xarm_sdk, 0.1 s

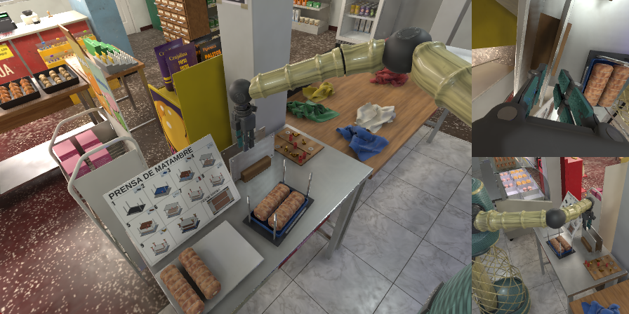R 882 -200 1049, -2 0 -100, -100 4 2, 24. Base. Camera 275 301 1722, 59 -43 -69, -65 -76 -8
arm.set_servo_cartesian([882.0, -200.4, 1049.1, 179.1, 0.0, -92.3])
arm.set_gripper_position(185)
base.move(0.0, 0.0, 0.0)

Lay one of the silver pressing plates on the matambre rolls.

arm.set_servo_cartesian([884.8, -199.5, 1025.7, 179.7, -0.1, -92.1])
